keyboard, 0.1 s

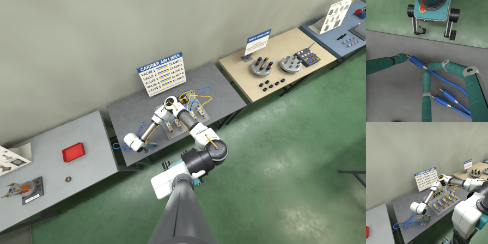R -276 1109 196, 24 97 3, -96 25 -10, 30, tips 0 -47 200, 9 3 200, -7 3 200. Base. Head -28 69. Camera 1141, 0 93 36, 100 0 0

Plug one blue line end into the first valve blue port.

> f1 x15
